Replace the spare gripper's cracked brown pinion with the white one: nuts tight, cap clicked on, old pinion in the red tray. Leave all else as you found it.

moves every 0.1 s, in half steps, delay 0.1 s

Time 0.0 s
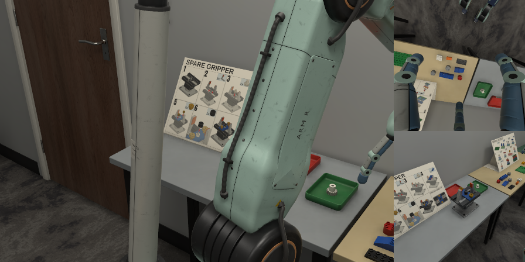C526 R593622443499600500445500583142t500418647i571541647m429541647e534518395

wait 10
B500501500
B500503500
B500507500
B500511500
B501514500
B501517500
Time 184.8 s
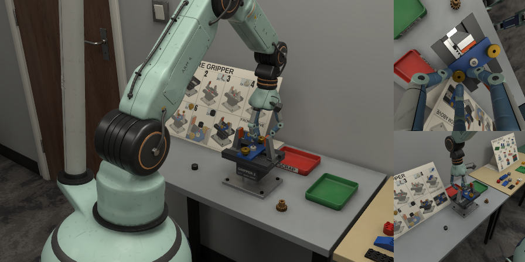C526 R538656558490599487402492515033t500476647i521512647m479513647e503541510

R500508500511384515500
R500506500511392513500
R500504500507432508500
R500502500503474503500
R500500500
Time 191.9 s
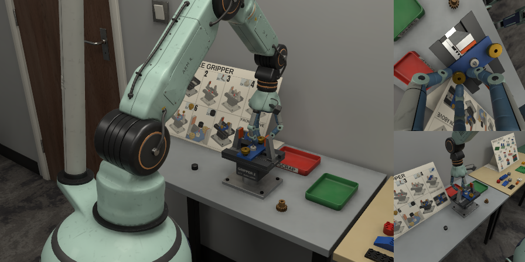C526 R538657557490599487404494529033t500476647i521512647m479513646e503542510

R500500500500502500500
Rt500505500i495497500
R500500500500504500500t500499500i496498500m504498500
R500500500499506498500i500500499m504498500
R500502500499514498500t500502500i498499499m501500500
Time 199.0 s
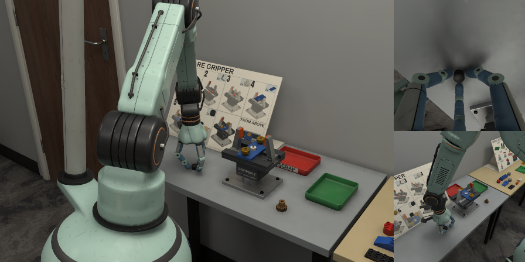C526 R487689572505599491600495495030t500477646i520512646m480512647e481553533

Rt500503501i497498501m504498500
hold
Rt500504500i496497500m504497500
Rt500505500i495497500m505497500
Rt500505500i495497500
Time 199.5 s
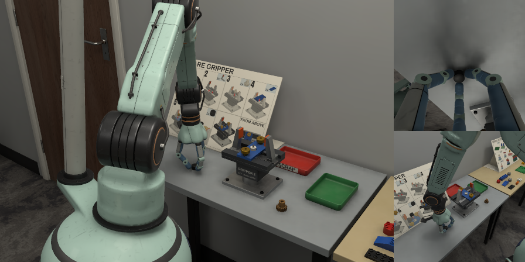C526 R487689572505599491600495495024t500480647i518510647m483510647e481553533

Rt500505500i495497500m505498500
Rt500504498i494496497m506497497
Rt500515492i481489488m519489488
Rt500524485i470483477m529483477
Rt500526484i468481474m531482475
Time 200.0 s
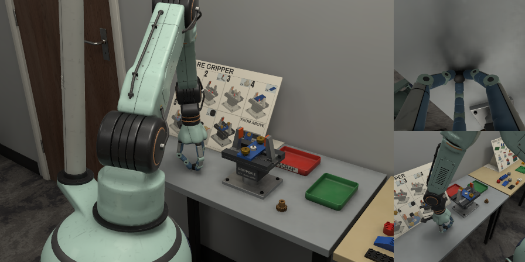C526 R487689572505599491600495495016t500483646i514509646m487508646e481553533

R499498498
R499482498
R500458500500496500500
R504432499501480502500
R507416496501462504500
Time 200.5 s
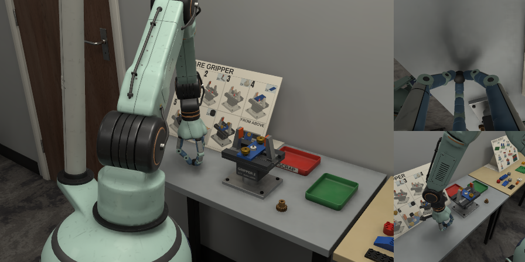C526 R487683572505600491600495498015t500484646i513509646m488507646e480550530

R514406491501442504500
R521404487501426504500
R532404483501418502500
R541410478501418502500
R554418471501416502500
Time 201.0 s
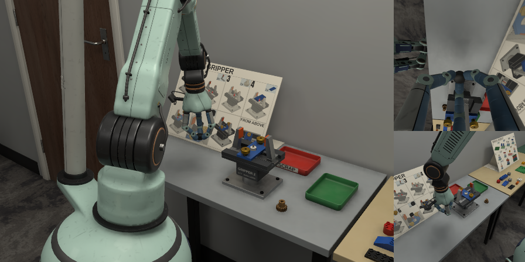C526 R493658569506600497582497557015t500484646i513509646m488507646e479533514

R563426468502414499500i470479475
R572440463501416497500
R579454458501416496500
R586470454501416496500
R588484453500418494500
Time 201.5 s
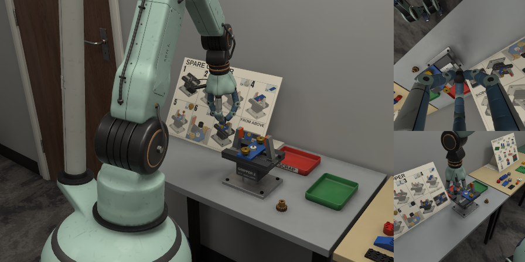C526 R512641559506600504517495598015t500484646i514508646m488507645e482523496

R588504455500426494500
R579522460500440494500
R554540473500462494500m528482477
R527550487499484496500
R509546495
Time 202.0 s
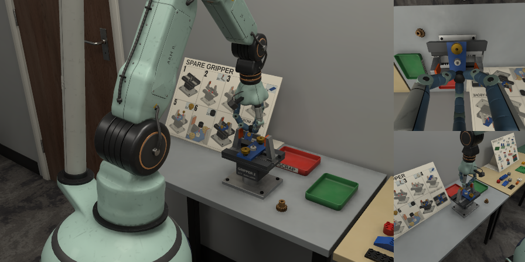C526 R531644550506599509466494594015t500484646i514508646m488507645e489524492

R502536499
R498520501
hold
hold
R500500500
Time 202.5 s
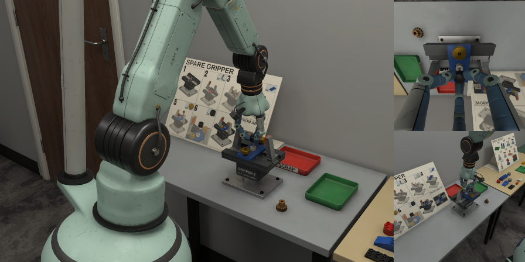C526 R532652549507599508464495593015t500484646i514508646m488507645e492527496

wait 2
R500514500
R500526500
R502524499
R500516500
hold
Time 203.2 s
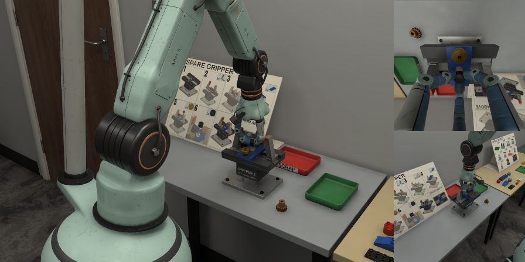C526 R532656549507599508464495593015t500484646i514508646m488507645e494528498

R500502500
hold
hold
R500506500t500527483i468478472m530482475
R500514500
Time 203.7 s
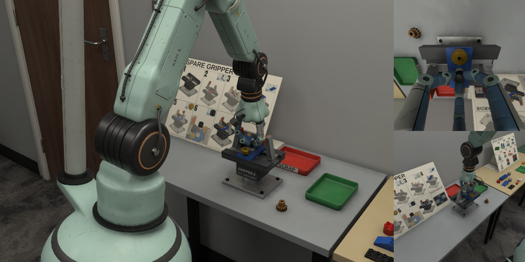C526 R532657549507599508464495593015t500484646i514508646m488507645e494529498

R500518500
R500518500
R500518500
Ri467481473m532481473
hold
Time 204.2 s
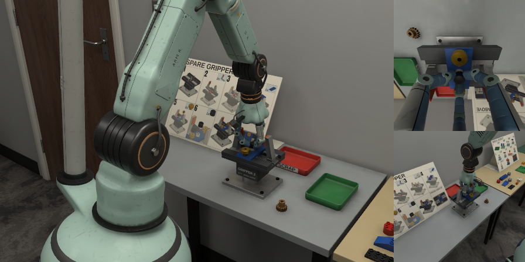C526 R532658549507599508464495593014t500484645i514508646m488507645e494529499

hold
R500506500
R500494500
R500494500
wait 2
Rt500514493i481489489m518489489
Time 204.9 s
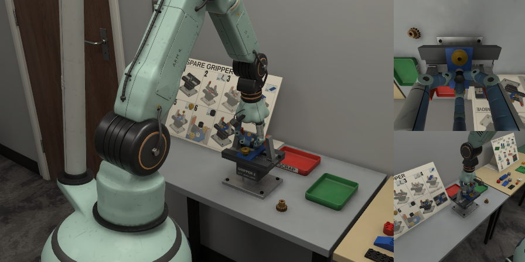C526 R532658549507599508464495593015t500484645i514509646m488507646e494529498

R500496500t500501500i499500500m501500500
Rt500498500i502501500m498501500
Rt500497499i502501499m498501499
Rt500498499
hold
R500488500
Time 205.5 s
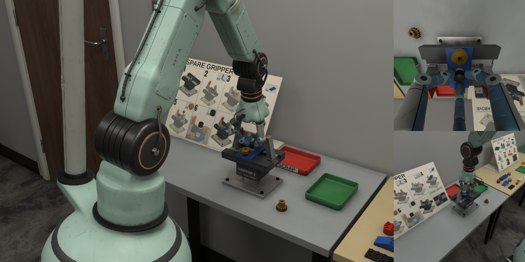C526 R532657549507599508464495593021t500481645i517511646m486509646e494529498

R500466500t500501500
R501446497
R502434493t500500501i501500501m497501501
R512442473499502503500t500499501
R528460440497504503500t500498501m497501501
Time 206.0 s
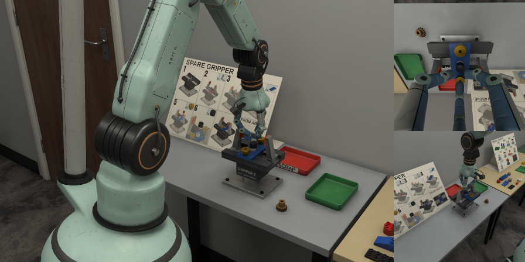C526 R532646548507599508464495593021t500481645i517511646m485509645e490524492

R541488414497508503500i501500500
R544518407495508504500
R542544412495508504500m499501500
R539562421495510504500
R534580431493510504500
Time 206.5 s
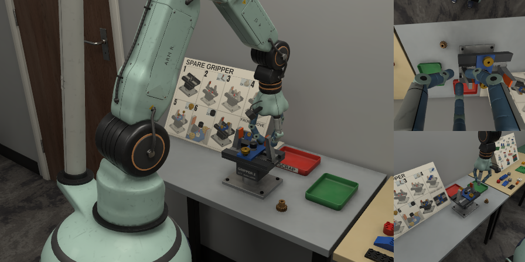C526 R542646528504600506470496595025t500479646i518511647m483510646e492522484

R526592447493510504500
R519598462494508502500
R511596477496506501500
R504580488498506501500
R501558496
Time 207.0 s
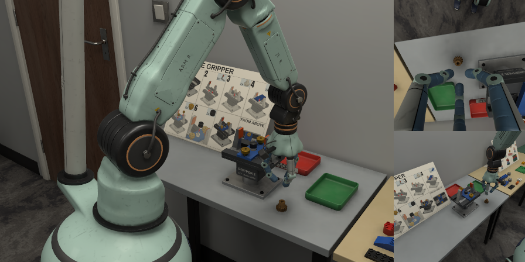C526 R548670514500600501478499598026t500479646i518511647m482511646e509534490

R500534500
hold
R500502500
hold
hold
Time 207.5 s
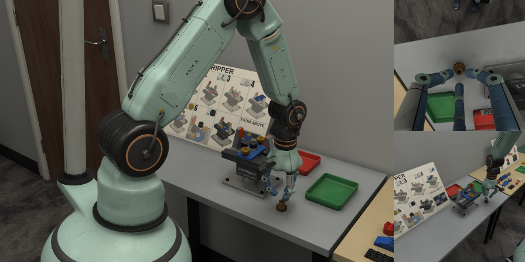C526 R548679514500600500479500598026t500479646i518511647m482511646e514539493

hold
R500512500
R500526500
R503532501
R502530499
R500518500
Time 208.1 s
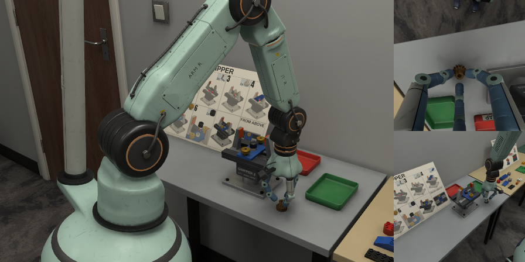C526 R548684514500600500479500598026t500479646i518511647m482511646e516542494

R498506501
hold
hold
Rt500504500i496497500m504498500
hold
Rt500504500i496497500m504498500
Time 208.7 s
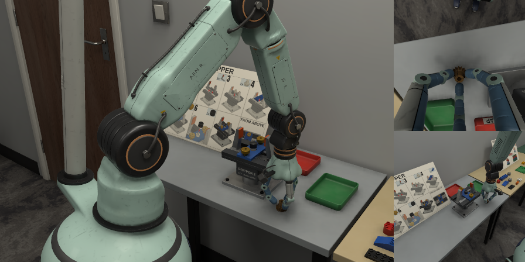C526 R548686514500600500479500598025t500480646i518510647m482511646e518543495

Rt500504500i495498500m504497500
Rt500504500i495498500m504497500
Rt500500501i499500500m504497500
Rt500503498i495497497m504497497
Rt500510495i487492492m512493493
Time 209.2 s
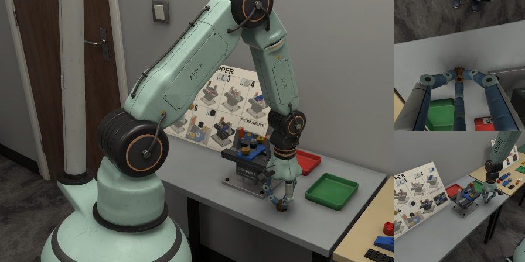C526 R548685514500600500479500598015t500484647i513508648m487508647e518543495

R500498500t500512494i485491491m514492492
R500480500
R500456500
R503430503m512493493
R503412508498502501500
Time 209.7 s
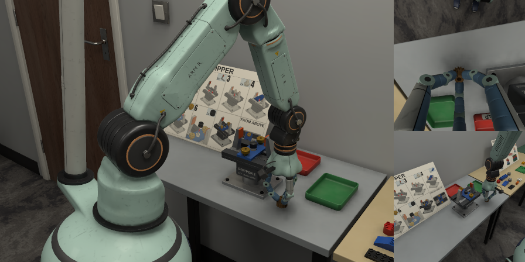C526 R548681514500600501479500598012t500485646i513507646m488507646e515540494

R506402517498504501500t500511494i485492491m513492491
R509402527500506500500t500513493i483491490m515491490
R514406540500506500500t500514492i481490488m517490489
R519414555501506502500t500515492i480489488
R524434572501506502500m517489489
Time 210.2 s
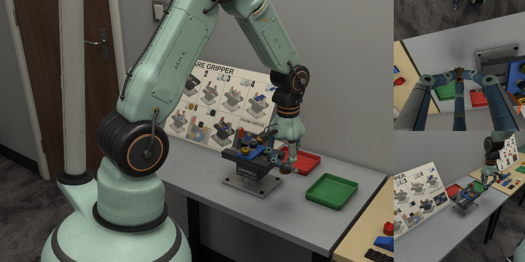C526 R550655520501600500483500599012t500486646i512507646m489507646e501528487

R532452586500506500500
R534476594500504500500
R535496598500504500500
R535516598500506500500
R532532595502506499500
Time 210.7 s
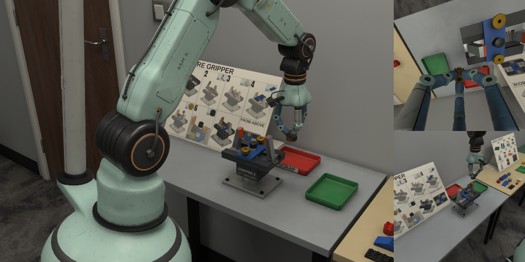C526 R559644543500600499488501599011t500486646i512507646m489507646e504533496

R531544591502506499500
R530552587502506499500
R529562579502506499500
R526572571502506499500
R521576556
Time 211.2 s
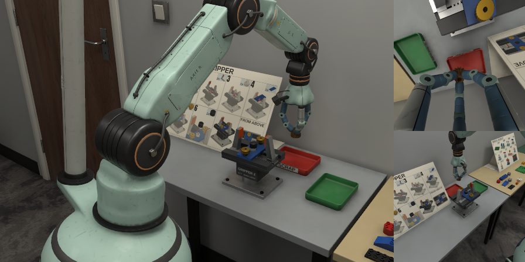C526 R567656567500600499494501600011t500486646i512507646m489507646e514553512

R514574540
R507560521504502499500
R503542508
R502522499
R500508500
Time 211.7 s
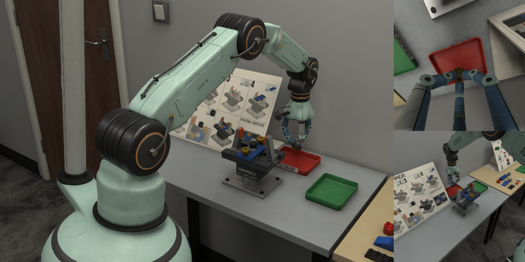C526 R570673577500600500497500600011t500486646i512507646m489507646e519569520

R500500500
hold
R500502500
R500514500
R500528500
R500538500
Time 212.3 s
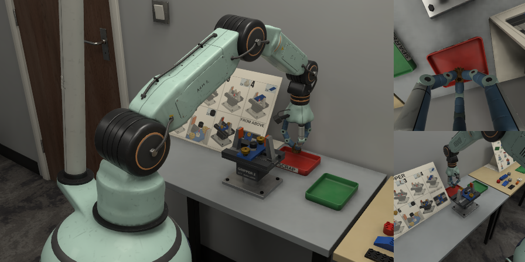C526 R570675577500600500497500600011t500486646i512507646m489507646e519570520

R500540500
R500536500
R500526500
R500514500
hold
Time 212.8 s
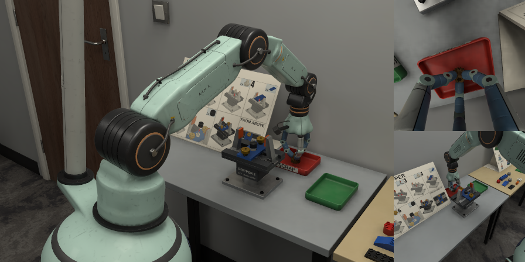C526 R570685577500600500497500600011t500486646i512507646m489507646e520576522

hold
Rt500511495i485492491m513491492
Rt500504499i495497498m505497498
Rt500499500i501500500m499501500
Rt500497500i503502500m497502500
Rt500495500i504503500m496502500
Rt500489500i510506500m491505500
Rt500491500i508505500
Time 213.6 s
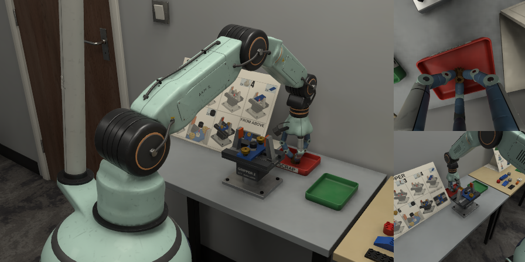C526 R570685577500600500497500600018t500483646i515508646m486509646e521576522

hold
Rt500499500
hold
R500496500
R500482500
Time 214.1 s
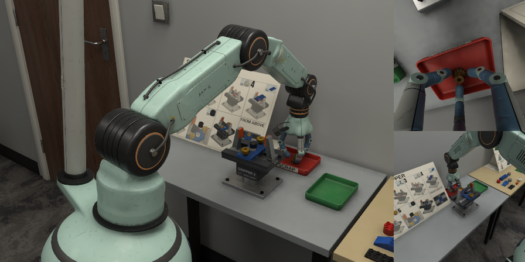C526 R570685577500600500497500600036t500474646i523513646m478513646e521576522

R500464500
R500444500
R499430498
R500420500
R500418500
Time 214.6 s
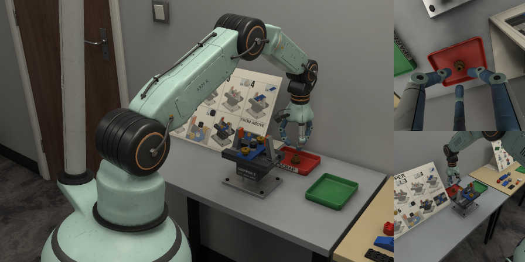C526 R570672577500600501497499600036t500474646i523513646m478513646e519569520

R500424500
R500432500
R500450500
R500466500
R500484500
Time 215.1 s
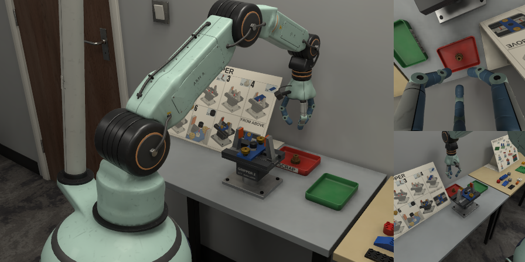C526 R570654577500600501497499600036t500474646i523513646m478513646e516560517

hold
hold
hold
hold
hold
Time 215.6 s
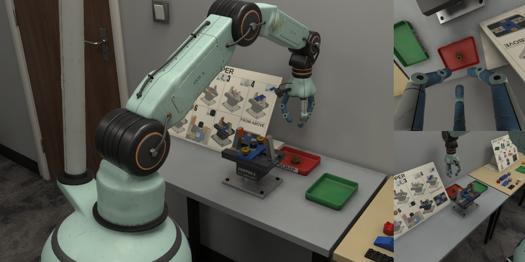C526 R570653577500600501497499600036t500474646i523513646m478513646e515559517

hold
hold
hold
hold
hold
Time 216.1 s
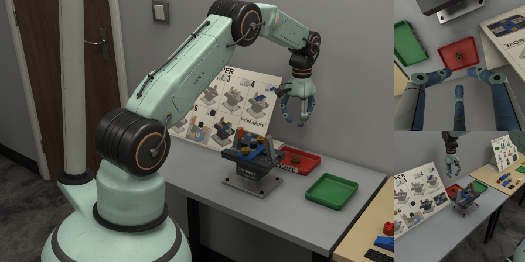C526 R570653577500600500497500600036t500474646i523513646m478513646e515559516

done
